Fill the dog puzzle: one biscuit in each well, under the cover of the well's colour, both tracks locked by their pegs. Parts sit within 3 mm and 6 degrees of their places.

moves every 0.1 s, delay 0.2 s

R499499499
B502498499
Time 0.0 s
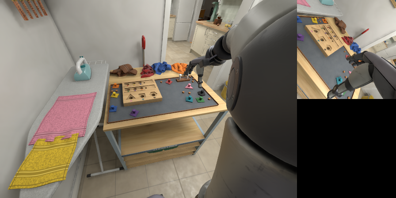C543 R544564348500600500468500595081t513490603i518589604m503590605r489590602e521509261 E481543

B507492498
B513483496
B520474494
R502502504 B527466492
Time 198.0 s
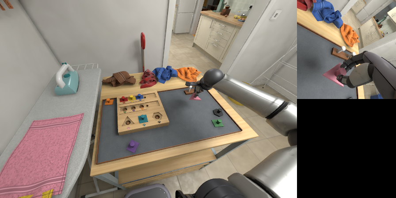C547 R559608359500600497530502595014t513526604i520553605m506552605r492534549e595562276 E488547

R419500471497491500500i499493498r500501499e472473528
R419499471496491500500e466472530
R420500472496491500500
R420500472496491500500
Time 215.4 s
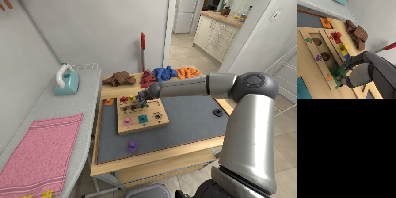C547 R483621353496600500450497587013t513524604i520550606m505551605r492536547e557546302 E488547

R455500490e465501509
R461500490
R469501492
R477500494
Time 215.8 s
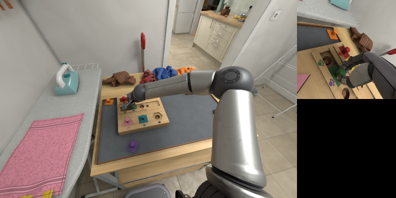C547 R470621351496600500450497587013t513524604i520550606m505551605r492536547e546546305 E488547

R484500496
hold
hold
hold
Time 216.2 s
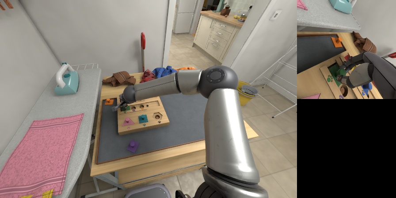C547 R462621349495600500450497587013t513524604i520550606m505551605r492536547e540545306 E488547

hold
Rt501507499i499496499m500498500
Rt500501500i500499500m500499500
Rt500499500i500502500m500502500
Rt500497500i500503500m500503500
Rt500496500i500504500m500504500
R499500499t500493499i500511499m500508500r500499502
Rt500493500i499512499m500510500r500499504
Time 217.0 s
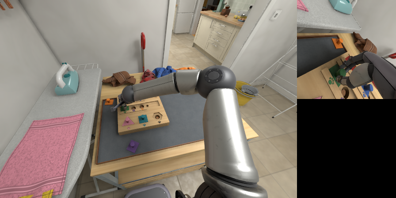C547 R462621349495600500450497587020t512521605i521553606m505554605r492536547e540546306 E488547

Rt500496500i499509499r500499504
Ri500504500r500499505
Rr500499504
Rr500499504
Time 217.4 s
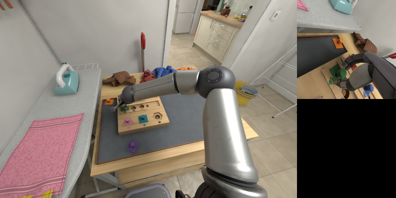C547 R462621349495600500450497587036t512515605i520564605m505563605r492535551e540546306 E488547

Ri500499500
hold
R499498500
R499493500
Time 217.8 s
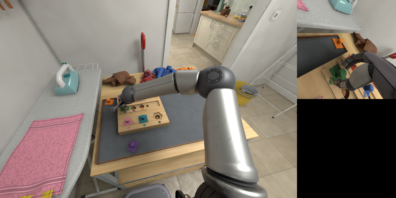C547 R462621349495600500450497587036t512515605i520564605m505564605r492534555e540546306 E488547

R499485499
R503480489500493500500
R509481470500482499500
R515485454501468499500e541494489
R518491444501458499500e547501489
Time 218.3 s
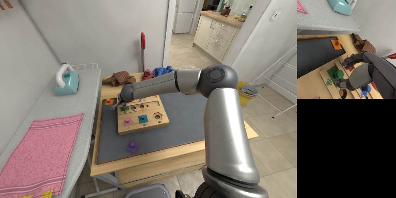C547 R462617347495600500447497585036t512515605i520564605m505564605r492534555e544543304 E488547

R518495443501452499500e548511492
R517498446501449499500e544519494
R516500448501448499500e539530498
R515501449501447499500e533535500
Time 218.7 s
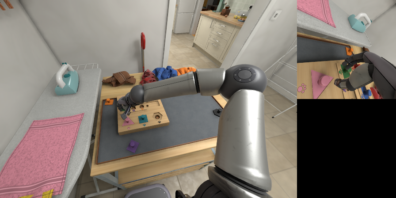C547 R468614330497600500415498552036t512515605i520564605m505564605r492534555e558545301 E488547

R516503447500447499500e525536502
R517505445500447499500e518532502
R516512447500451499500e509528504
R514520453500457499500e504523505
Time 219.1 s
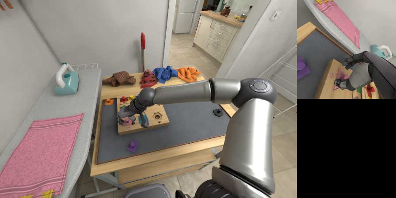C547 R474615311499600500401499488036t512515605i520564605m505564605r492534555e568555301 E488547

R510524466500468499500e499519506
R505523480500480499500e496515506
R501517490500490499500
R500510496
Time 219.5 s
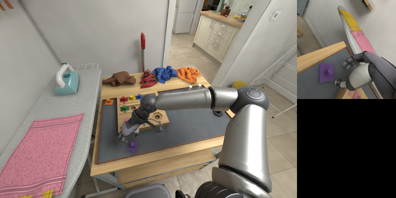C547 R478621299500600500413500452036t512515605i520564605m505564605r492534555e569562303 E488547

hold
hold
R499500500500500500500
hold
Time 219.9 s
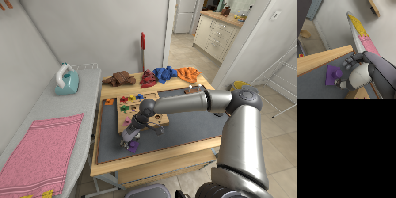C547 R478624298500600500416500447036t512515605i520564605m505564605r492534555e568564304 E488547

hold
R498504499t500505500i500495500m500496500
R498508499m500495500
R498511500t500505500i500495500
R498510500t500505500i500494500m500495500
Rt500505500i500494500m500495500
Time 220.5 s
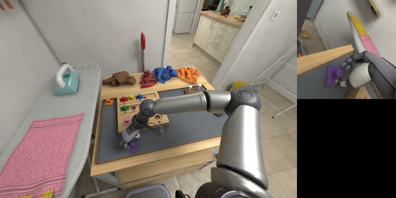C547 R478627298500600500416500446027t512519605i520559605m505559605r492534555e567564304 E488547

Rt500505500i500494500m500495500
Rt500505500i500494500m500495500
Rt500503500m500495500
Rt500500499i499499499m500495500
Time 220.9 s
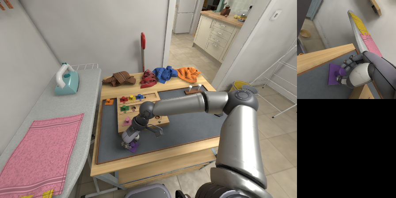C547 R478628298500600500415500447016t512524605i520553606m505553605r492534555e567565304 E488547

Rt501503499i499497499m500499500
Rt501508498i499495499m500499499
Rt501513497i499493498m500498498r500500498
R499495500500501500500t501515496i499492498m500496498
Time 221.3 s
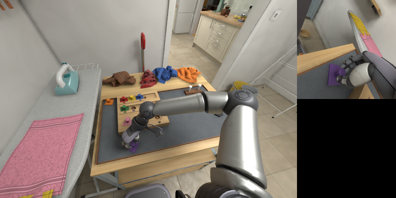C547 R478628298500600500416500446015t512523605i520552606m505551606r492534555e567565304 E488547

R499486500500502500500r500500497
R502471505501506501500
R506455514502512502500m500495498r500500498
R512450530503520502500t503512497r500500498
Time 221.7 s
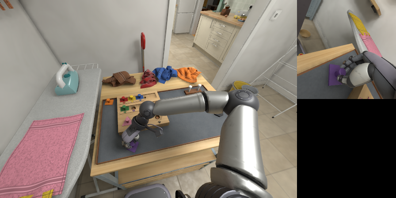C547 R478625298500600500414500448013t511526604i521552606m505551605r492534552e568563304 E488547

R519456548503526503500e527491479
R525470563503531503500r500500498
R528483572504534504500
R530493575505535504500r500500498
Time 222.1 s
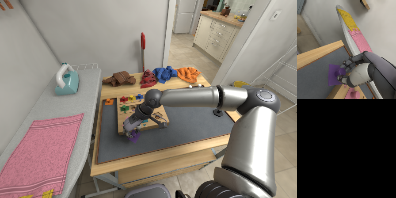C547 R482611309498600503405499468013t512526605i521552606m506551605r492534551e576559297 E488547

R530498576505536504500
R529502575505534504500
R528506571504530503500r500501499e502506500
R524512561504524502500e498507504
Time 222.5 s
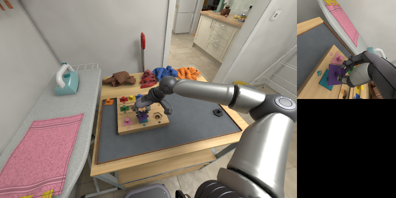C547 R493609337495599510401494512013t512526605i521552606m506551605r492534548e581559293 E488547

R518519547503518501500
R511522530502512501500
R505520515r499501499
R501515505501503500500
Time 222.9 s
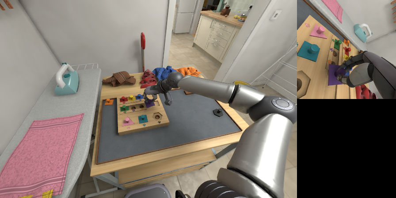C547 R500613354496599514406491534013t512526605i521552606m506551605r492535548e580562294 E488547

hold
hold
hold
hold
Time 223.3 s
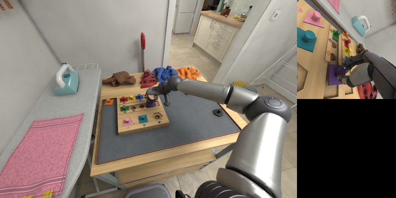C547 R501618357496599515408491538013t512526605i521552606m506551605r491536547e580562295 E488547

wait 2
R501500500499503502500
R501500500498505504500
R502502500
R500504499
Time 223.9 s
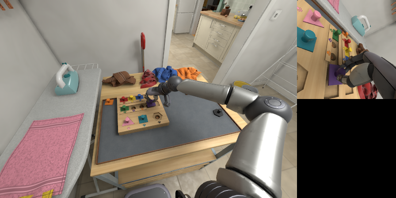C547 R501618357494599514409489541013t512526605i521552606m506551605r491536547e580563295 E488547

R500504498
R500503496
R500502497499500500500
R500501498498500499500
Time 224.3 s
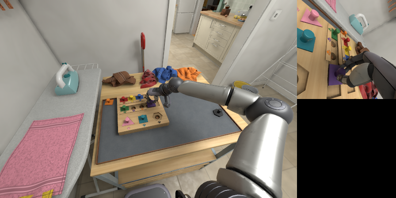C547 R502619356493599513410488542013t512526605i521552606m506551605r491536547e581563294 E488547

R499502501494500498500
R498503503491500498500
R498503505489500497500
R498503505489500498500
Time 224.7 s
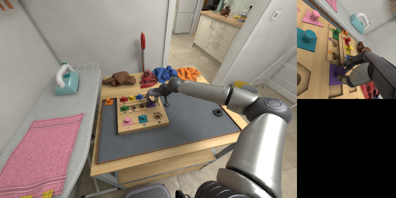C547 R502620357495600506410493543013t512526605i521552606m506551605r491536547e579563296 E488547

hold
R498501501496500499500
hold
hold
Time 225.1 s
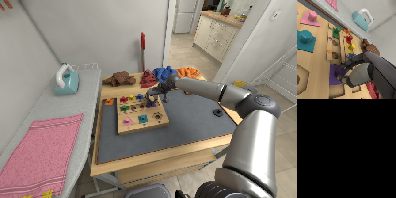C547 R501621358497600498410498543013t512526605i521552606m506551605r491536547e576564298 E488547

hold
R492499498i498491497m499496499
R483499496
R469499492
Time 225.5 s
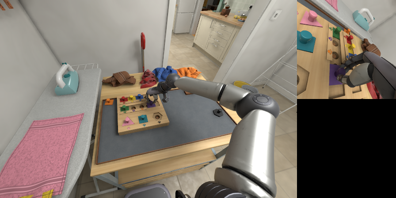C547 R501621358497600498410498543013t512526605i521552606m505551605r491536547e575563299 E488547

R459499490
R453500488e474493514
R452500489
R457500489
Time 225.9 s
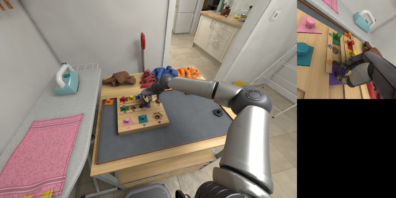C547 R490621355497600498410498543013t512526605i521551606m505551605r491536547e569561302 E488547

R464499491
R474499493
R482499495
R490499497
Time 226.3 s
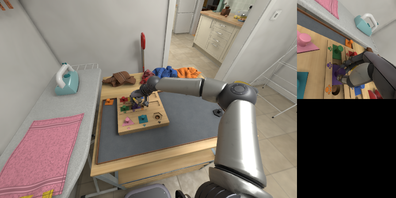C547 R477621352497600498410498543013t512526605i521551606m505550605r491536547e560559306 E488547

hold
hold
hold
Rt502509498i498493498m500498499
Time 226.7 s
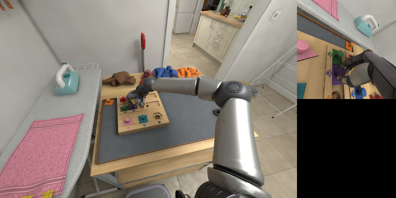C547 R475621352497600498410498543013t512526605i521551606m505550605r491536547e559558307 E488547

Rt501503499i499498499m500499499
Rt500499500i500501500m500501500
Rt500498500i500502500m500502500
Rt500497500i500503500m500504500
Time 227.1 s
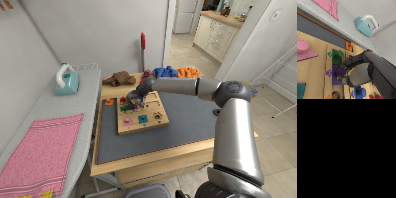C547 R475621352497600498410498543015t512524605i521552606m505551605r491536547e559558306 E488547

Rt500496500i500504500m500505500
Rt500490499i500511499m500511500r500499504
Rt500493499r501498505
Rt501495500i499506499r501498506
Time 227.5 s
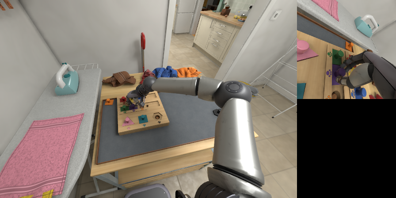C547 R475621352497600498410498543026t512519605i521558606m505557605r491536548e559558307 E488547

Rm501502500r500499505
hold
Rr500500502
hold
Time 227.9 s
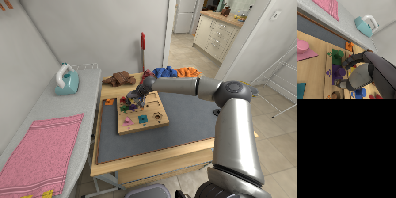C547 R475621352497600498410498543037t513514605i520564605m506563605r492534555e559558306 E488547

hold
R499497499
R499489499
R503482499
R522482498500501500500
R545489497500502500500e539503482
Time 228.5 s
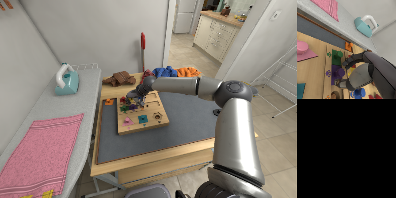C547 R475618352497600498410498543037t513514605i520564605m506563605r492534555e559557306 E488547

R565495497500503500500e552509474
R576498497500504499500e557513467
R580499496500505499500
R581499496500506499500
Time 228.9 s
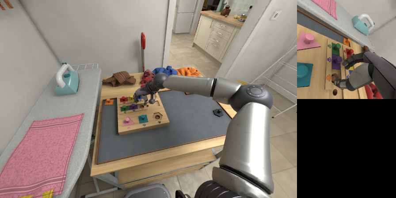C547 R496616351497600498411498546037t513514605i520564605m506563605r492534555e573558299 E488547

R581500496500506499500
R581500496500506499500
R581499496500506499500
R581500496500506499500
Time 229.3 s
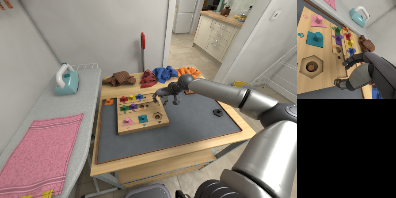C547 R523616350497600499415498552037t513514605i520564605m506563605r492534555e590564285 E488547

R581499496500507498500
R580500496500507498500
R581499497500507498500
R581500497500506499500
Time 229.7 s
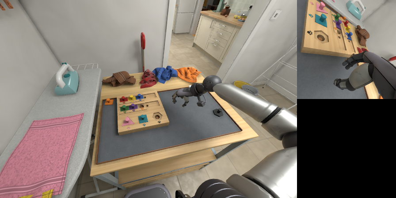C547 R547615349498600499419499558037t513514605i520564605m506563605r492534555e599571271 E488547

R581499497500506499500
R580500496500506499500
R579501496500505499500
R576504497500505499500
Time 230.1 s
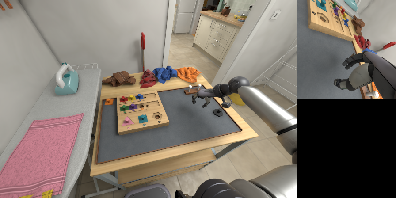C547 R574616348499600500423499564037t513514605i520564605m506563605r492534555e602577262 E488547

R567510498
R553516498500503499500
R534518498
R518518499
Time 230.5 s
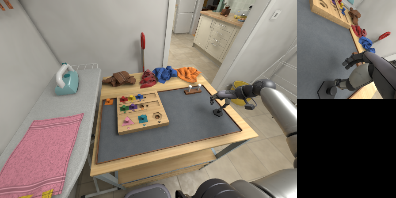C547 R599619347499600500426499567037t513514605i520564605m506563605r492534555e602578262 E488547

R506512500
R501506500
hold
hold
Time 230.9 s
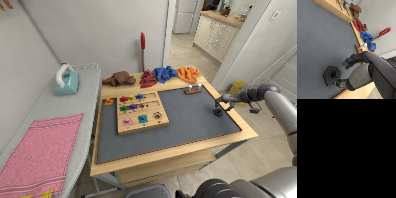C547 R602623347499600500426500568037t513514605i520564605m506563605r492534555e602578263 E488547

hold
hold
R498499500
hold
R498498500
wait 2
R499499500
hold
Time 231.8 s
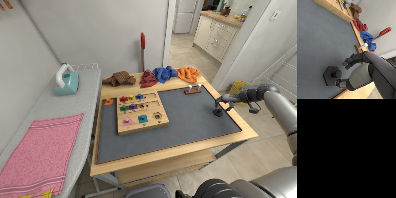C547 R602623347500600500426500568037t513514605i520564605m506563605r492534555e602578263 E488547

R499500500t500505500i500497500m500496500
R499504499500500499500t500506500i500496500m500495500
R500509499i500496500
R500511499t500505500i500496500m500495500
R500510499t500505500i500496500m500495500
R499506500t500505500i500496500m500495500
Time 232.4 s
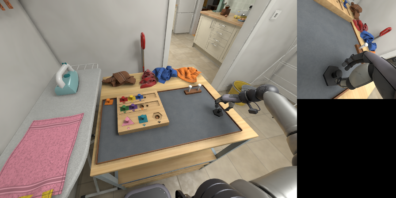C547 R602625347500600500426500568027t513520605i520560605m506559605r492534555e602578263 E488547

R499503500501501500500t500505500i500496500m500495500
R499500500t500505500i500496500m500495500
Rt500501500i500496500m500495500
Ri500498500m500501500
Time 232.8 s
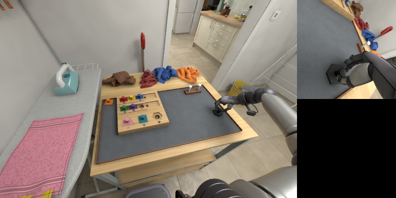C547 R602627347500600500427500568016t513525605i520555605m506553605r492534555e602578262 E488547

Rt500506498i500499500m500498499
Rt500512497i500498499m499497498r500500498
Rt501513497i499497499m499495498
R498494500500499500500t501509498r500500497
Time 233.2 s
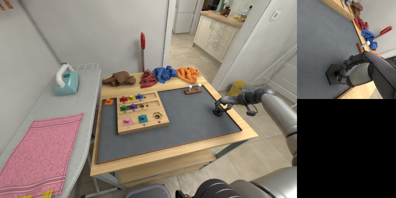C547 R602627347500600501427500568015t513525605i520554605m506552605r492534555e602578262 E488547

R497486499
R488475499499496500500t500507498r500500498
R474465497499493501500r500500498
R455464495498488501500
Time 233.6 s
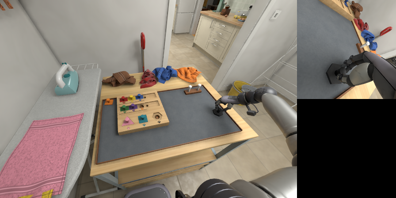C547 R602625347500600501426500568014t513527605i519555605m505552605r492534552e602578262 E488547

R438471493498485501500t500508497r500500498
R427483491497482502500t500509497i500495498r500500498
R421492491497479502500
R420497491497477503500t500510497r500501498
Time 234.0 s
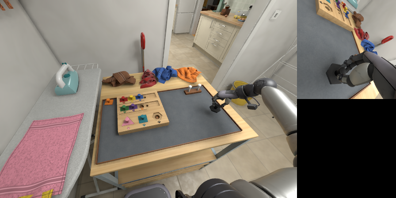C547 R587615346499600499418500557014t513527604i519555605m505552605r492534550e602577263 E488547

R419499491497476503500t501511497i499495499m500495498
R419500491497476504500
R419500491497477504500i499494499r500501499e485482533
R419500490497477503500e481482536
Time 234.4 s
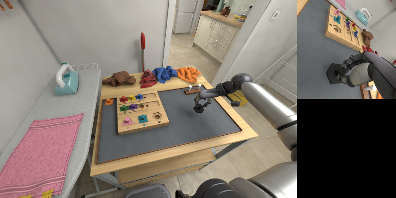C547 R561613343498600495406500534013t513527604i520554605m505552605r492535548e599572269 E488547

R419500490497478503500e476483540
R421500491497480503500e473482539
R425501491497483503500e470486539
R434502492498486502500
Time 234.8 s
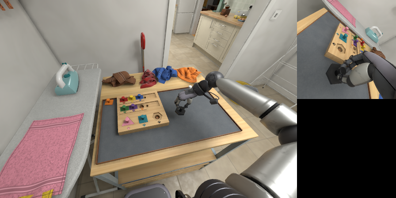C547 R531614340496599490400497506013t513527604i520554605m505552605r492535547e592566281 E488547

R446503493499490502500
R461505495500494501500
R477507496500497501500
R488507498
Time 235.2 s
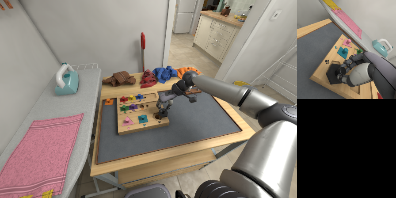C547 R514615337496599487400495493013t513527604i520554605m505552605r492535547e584563291 E488547

hold
hold
hold
hold
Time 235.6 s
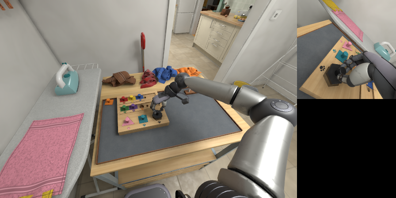C547 R509617337496599487401495491013t513527604i520554605m505552605r492535547e582563293 E488547

hold
hold
R500500499
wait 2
R502500499499501501500t500510497i498493498r500501500
R503501499499502502500
R503503499499503502500
R501504499
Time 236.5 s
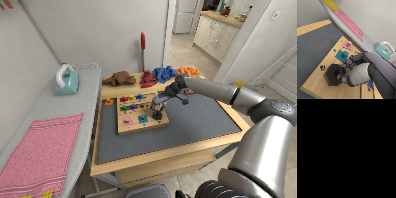C547 R510617337495599486401494492013t513527604i519554605m505552605r492536547e583563292 E488547

R500503500
R500502502
R500501502501500500500
R500501500502500499500
